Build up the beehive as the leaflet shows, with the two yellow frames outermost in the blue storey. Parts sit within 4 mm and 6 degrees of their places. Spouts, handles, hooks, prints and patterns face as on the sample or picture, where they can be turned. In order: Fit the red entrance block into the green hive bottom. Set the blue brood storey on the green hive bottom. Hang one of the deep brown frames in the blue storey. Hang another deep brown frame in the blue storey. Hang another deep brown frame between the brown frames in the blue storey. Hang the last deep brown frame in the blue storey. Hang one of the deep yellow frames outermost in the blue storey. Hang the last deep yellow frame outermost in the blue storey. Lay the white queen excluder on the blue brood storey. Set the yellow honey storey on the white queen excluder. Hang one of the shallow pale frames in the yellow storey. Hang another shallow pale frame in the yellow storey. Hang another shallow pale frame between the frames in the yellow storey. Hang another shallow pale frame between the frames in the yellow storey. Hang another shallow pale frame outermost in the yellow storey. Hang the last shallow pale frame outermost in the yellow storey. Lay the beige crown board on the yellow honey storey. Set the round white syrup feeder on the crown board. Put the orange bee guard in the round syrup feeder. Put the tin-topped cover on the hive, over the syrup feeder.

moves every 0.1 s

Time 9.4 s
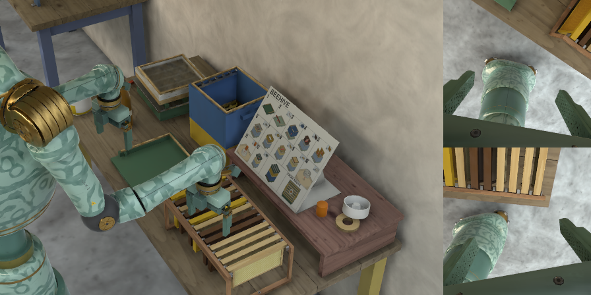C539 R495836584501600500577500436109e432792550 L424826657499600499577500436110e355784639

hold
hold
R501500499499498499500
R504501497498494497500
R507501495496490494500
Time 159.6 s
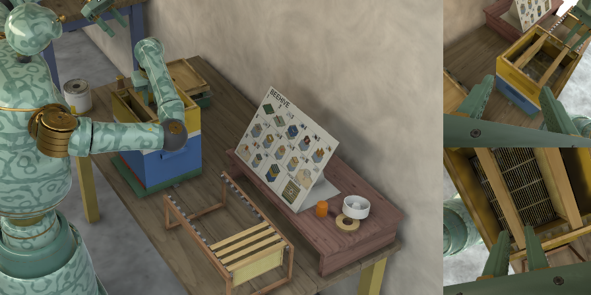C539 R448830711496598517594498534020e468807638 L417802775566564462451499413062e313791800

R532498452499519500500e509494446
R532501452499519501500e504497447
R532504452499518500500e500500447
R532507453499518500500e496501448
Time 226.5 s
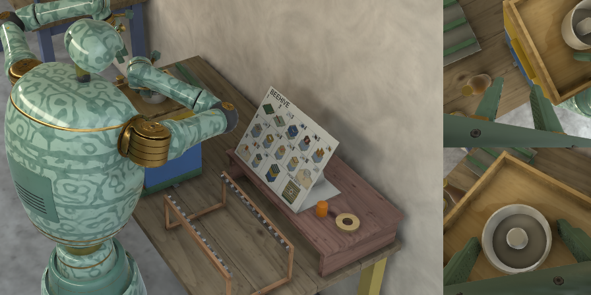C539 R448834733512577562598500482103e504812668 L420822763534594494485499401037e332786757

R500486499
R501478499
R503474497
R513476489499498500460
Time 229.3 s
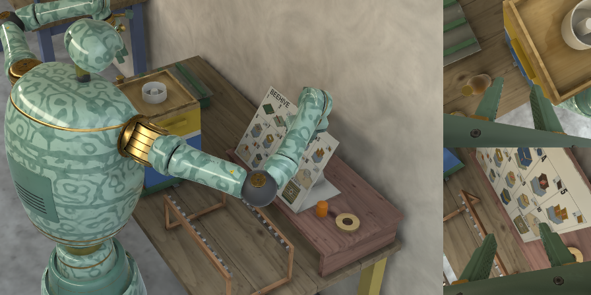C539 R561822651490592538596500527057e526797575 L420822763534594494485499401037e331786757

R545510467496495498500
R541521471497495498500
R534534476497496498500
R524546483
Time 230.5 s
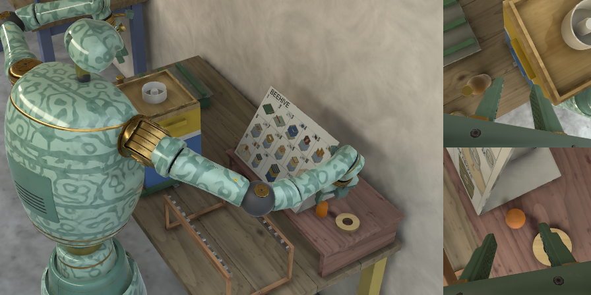C539 R582863636488594532594500535057e526812582 L420822763534594494485499401037e331786757

hold
R499504501
R497511503
R496519506
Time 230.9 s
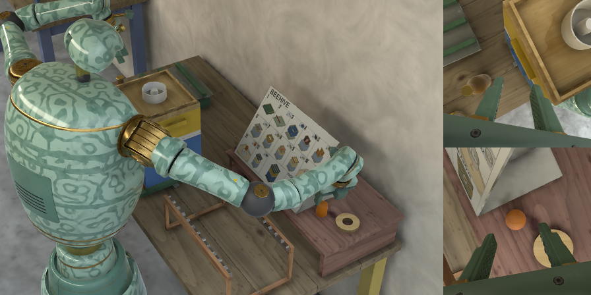C539 R582865637489594532594499535057e526813582 L420822763534594494485499401037e331786757

R496524508
R496525508
R496523507
R497518506
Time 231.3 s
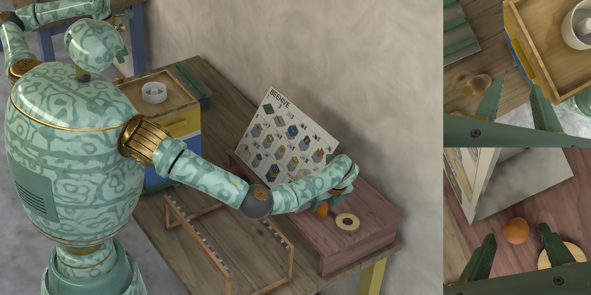C539 R580875640488594532594500534057e525818584 L420822763533594494485499401037e331786757

R498513505
R499507503
hold
hold
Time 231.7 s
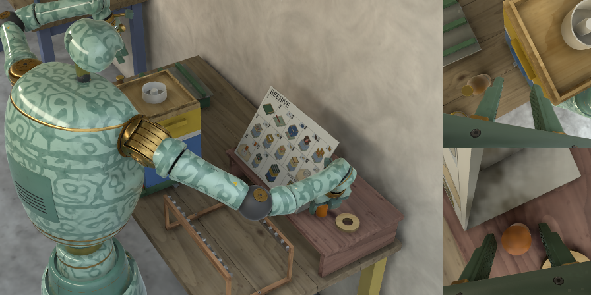C539 R580879642489594532594500534057e524820586 L420822763534594494485499401037e331786757

R500499499500499500471
hold
R499500500500500500500
R499500500500500500494
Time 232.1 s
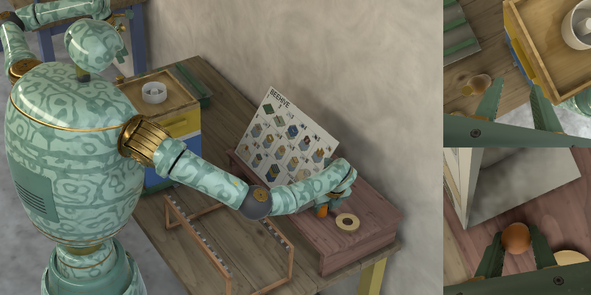C539 R580879642488594532594500535032e524820586 L420822763534594494485499401037e331786757

hold
hold
R500492500
R500481500
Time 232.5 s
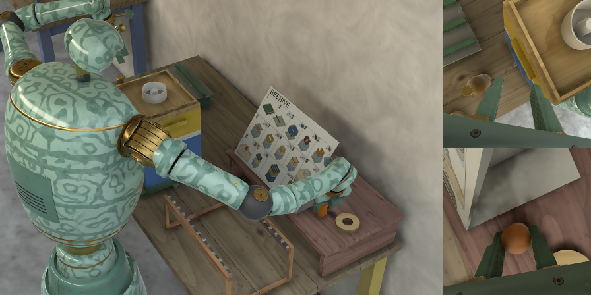C539 R580877642488594532594500535032e525819586 L420822763533594494485499401037e331786757

R500465500
R499453499
R499445500
R497444501
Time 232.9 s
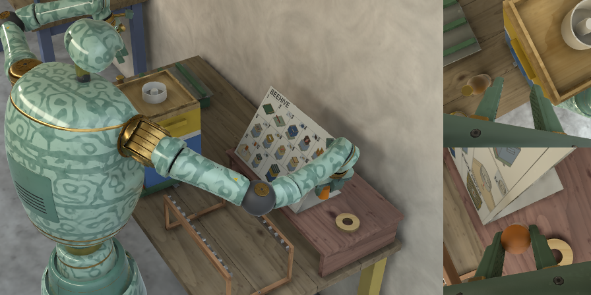C539 R579857641489594532594499535032e526811582 L420822763534594494485499401037e331786757

R490447507
R481452513500500500500
R470462520
R461472526
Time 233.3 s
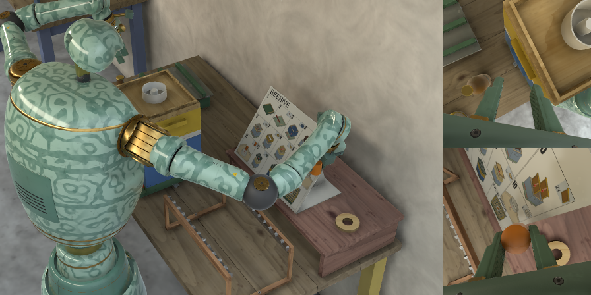C539 R570839648490594532594499535032e527804579 L420822763533594494485499401037e331786757

R456483530
R454489531
R453492532501500501500
R453492533
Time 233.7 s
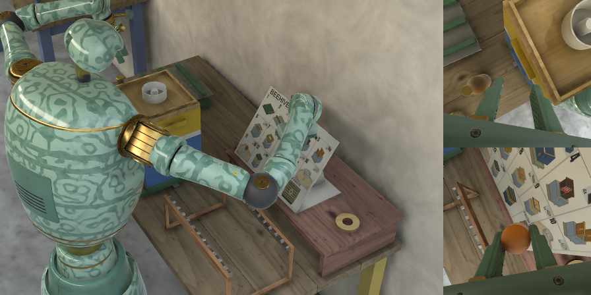C539 R551835660490594532594498534032e527803579 L420822763533594494485499401037e332786757

R453493533e505511517
R453493532
R453494532
R453492532
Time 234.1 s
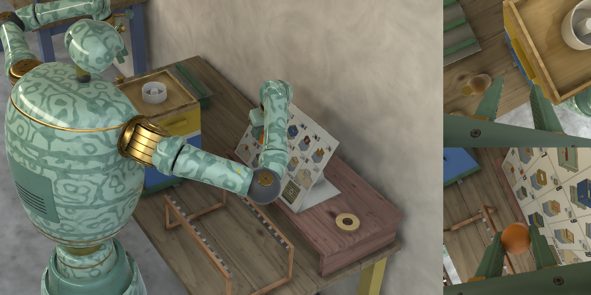C539 R532832674490594532594498534032e529806588 L420822763533594494485499401037e332787757

R452492532
R453492532
R453493532
R454493531e502504544
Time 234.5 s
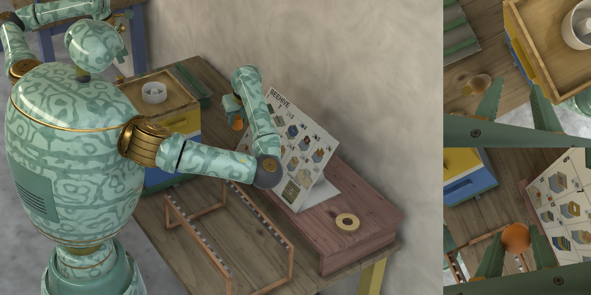C539 R515829686490594532594499535032e532808603 L420822763533594494485499401037e332787757

R454492531e500502547
R453492531e497498549
R453492531e495495550
R454492531e491493550
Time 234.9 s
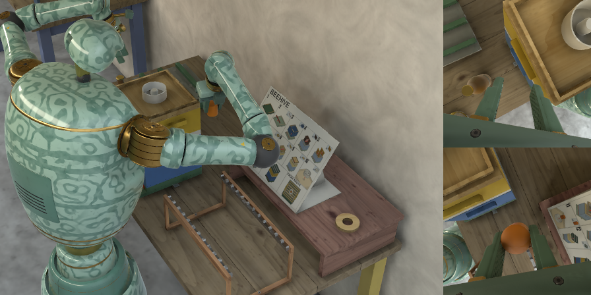C539 R493826700490594532594498534032e531807624 L420822763533594494485499401037e332786757

R454493531e488492550
R454492531e484490550
R454492531e481490549
R454492532e477490548
